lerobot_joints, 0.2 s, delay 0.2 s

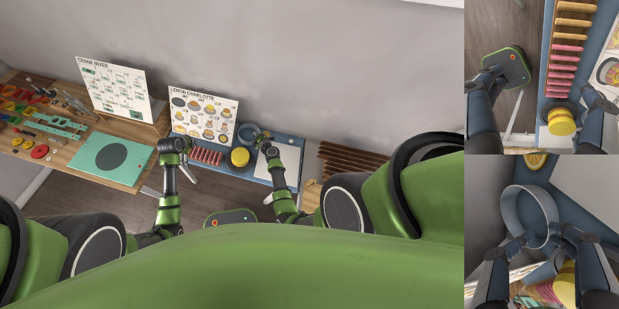R joints 6 -9 89 74 -18 102, 567 -211 71, 56 12 -82, -80 -17 -57, 22, tips 0 -20 146, 12 19 147, -12 19 147. L joints -4 -6 111 15 -68 158, 485 166 143, 0 0 -100, 91 -42 0, 116, tips 0 67 145, 12 -66 146, -12 -66 146. Torso joints 770. Base. Camera 93 -8 933, 41 -6 -91, -14 -99 0
{"right_j1.pos": 5.6, "right_j2.pos": -9.3, "right_j3.pos": 88.6, "right_j4.pos": 74.0, "right_j5.pos": -17.9, "right_j6.pos": 102.2, "right_grip.pos": 17, "right_thumb_x.pos": 0.0, "right_thumb_y.pos": -19.6, "right_thumb_z.pos": 145.6, "right_index_x.pos": 11.5, "right_index_y.pos": 19.0, "right_index_z.pos": 146.9, "right_middle_x.pos": -11.5, "right_middle_y.pos": 19.3, "right_middle_z.pos": 146.7, "left_j1.pos": -4.1, "left_j2.pos": -5.7, "left_j3.pos": 110.7, "left_j4.pos": 14.5, "left_j5.pos": -67.7, "left_j6.pos": 158.2, "left_grip.pos": 92, "left_thumb_x.pos": 0.0, "left_thumb_y.pos": 67.0, "left_thumb_z.pos": 145.5, "left_index_x.pos": 11.5, "left_index_y.pos": -65.7, "left_index_z.pos": 146.4, "left_middle_x.pos": -11.5, "left_middle_y.pos": -65.7, "left_middle_z.pos": 146.4, "t1.pos": 769.6, "forward.pos": 0.0, "left.pos": 0.0, "turn_left.pos": 0.0}

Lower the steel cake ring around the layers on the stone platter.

{"right_j1.pos": 5.8, "right_j2.pos": -8.4, "right_j3.pos": 84.2, "right_j4.pos": 84.4, "right_j5.pos": -17.4, "right_j6.pos": 91.3, "right_grip.pos": 17, "right_thumb_x.pos": 0.0, "right_thumb_y.pos": -20.3, "right_thumb_z.pos": 145.5, "right_index_x.pos": 11.5, "right_index_y.pos": 18.9, "right_index_z.pos": 146.9, "right_middle_x.pos": -11.5, "right_middle_y.pos": 19.2, "right_middle_z.pos": 146.7, "left_j1.pos": -4.1, "left_j2.pos": -5.7, "left_j3.pos": 110.7, "left_j4.pos": 14.5, "left_j5.pos": -67.7, "left_j6.pos": 158.2, "left_grip.pos": 92, "left_thumb_x.pos": 0.0, "left_thumb_y.pos": 67.3, "left_thumb_z.pos": 145.4, "left_index_x.pos": 11.5, "left_index_y.pos": -65.7, "left_index_z.pos": 146.1, "left_middle_x.pos": -11.5, "left_middle_y.pos": -65.7, "left_middle_z.pos": 146.1, "t1.pos": 769.6, "forward.pos": 0.0, "left.pos": -0.1, "turn_left.pos": 0.0}
